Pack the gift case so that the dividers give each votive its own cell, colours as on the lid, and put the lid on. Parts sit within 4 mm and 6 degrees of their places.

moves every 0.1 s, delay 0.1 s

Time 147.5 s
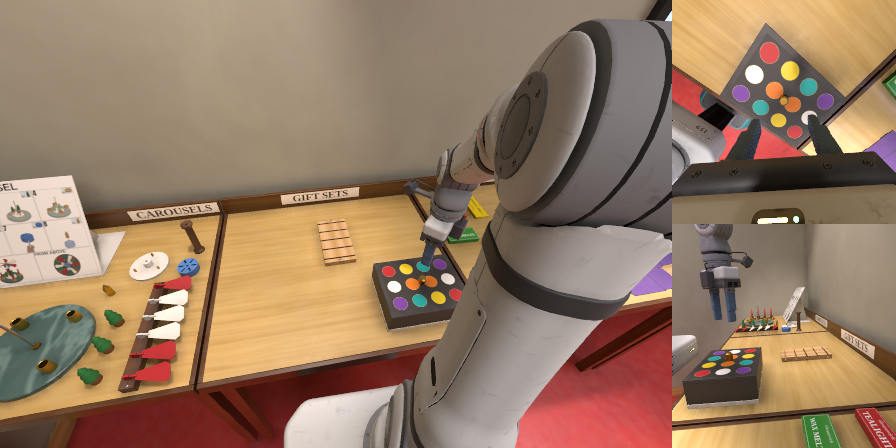C543 R559628360501600500559499581060e538516286

done
